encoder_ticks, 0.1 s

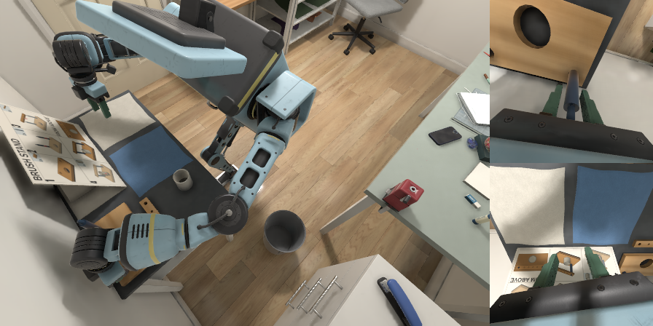R joints 100 55 -42 127 88 -115 54, 434 -271 943, 15 3 -99, -20 98 0, 50. L joints 115 21 -77 59 -110 83 -144, 713 185 827, 25 0 -97, 1 100 0, 34. Torso joints 318. Base. Camera 497 475 1567, -38 -32 -87, -69 72 3
3181,2670,1569,3497,3053,734,2659,50,3351,2286,1173,2715,794,2992,410,34,318,0,0,2048

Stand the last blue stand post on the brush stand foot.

3182,2670,1569,3497,3053,734,2659,50,3356,2287,1175,2717,796,2996,411,50,318,0,0,2048
